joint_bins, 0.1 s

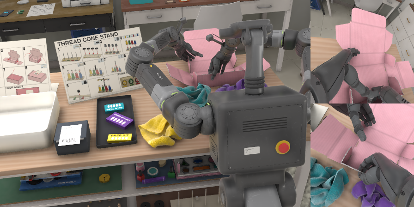R joints 127 22 -101 88 103 -66 72, 560 21 49, -40 32 -86, 91 6 -41, 0, tips 18 40 122, 23 52 122, 4 57 123, -12 57 121, -27 58 109. L joints 128 29 -112 66 135 -49 54, 695 60 101, -24 -78 -58, -90 -5 44, 96, tips 15 26 115, 21 -119 115, 4 -120 116, -11 -123 112, -28 -116 93. Torso joints 103. Base. Camera -812 390 856, 83 -5 -56, -10 -99 -5

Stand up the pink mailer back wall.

128 128 128 128 128 128 128 0 128 128 128 128 128 128 128 128 128 128 128 128 128 128 128 128 128 128 128 128 128 128 255 128 128 128 128 128 128 128 128 128 128 128 128 128 128 128 128 128 128 128
